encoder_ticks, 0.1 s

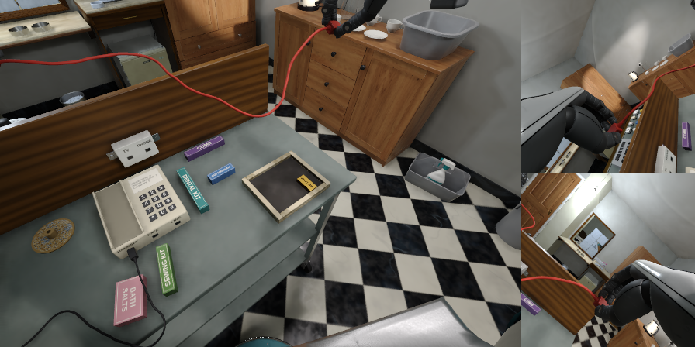R joints 127 73 -98 119 79 -44 31, 516 -251 422, 45 21 -87, 78 37 50, 10, tips 16 33 124, 24 59 125, 7 59 126. L joints 60 36 -3 119 57 -94 12, 516 250 420, 45 -21 -87, -79 36 -50, 11, tips 16 -33 124, 23 -60 125, 7 -59 125. Torso joints 352. Base. Camera 128 -20 554, 62 -16 -77, -26 -97 0
3491,2884,933,3398,2950,1552,2402,10,16,33,124,24,59,125,7,59,126,2726,2457,2018,3401,2697,980,2182,11,16,-33,124,23,-60,125,7,-59,125,352,0,0,2048

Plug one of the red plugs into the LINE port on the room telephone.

3468,2886,930,3395,3026,1580,2268,0,19,54,117,22,49,122,6,49,121,2744,2438,1958,3396,2657,963,2207,0,16,-46,120,22,-53,123,6,-53,123,352,0,0,2048
